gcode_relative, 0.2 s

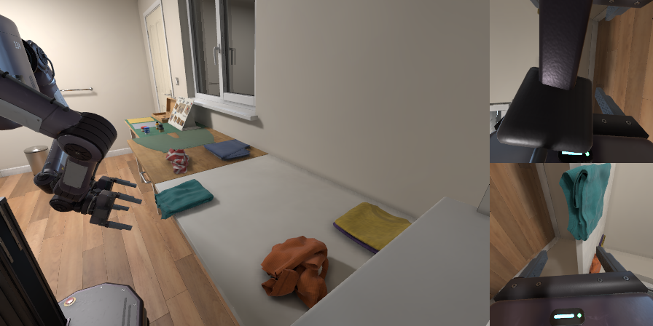R 326 -53 827, 88 -13 -45, 47 8 88, 96. L 304 88 826, 90 -13 -42, -43 -8 -90, 96. Base. Camera 458 -821 1305, 34 86 -39, 93 -37 -1

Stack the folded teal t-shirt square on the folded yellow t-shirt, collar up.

T1 G91 G1 X13.1 Y3.6 Z-5.4 A0.5 B-6.7 C-1.3 S96.3
T2 G91 G1 X10.6 Y1.3 Z-5.3 A0.2 B-6.2 C-1.4 S95.7
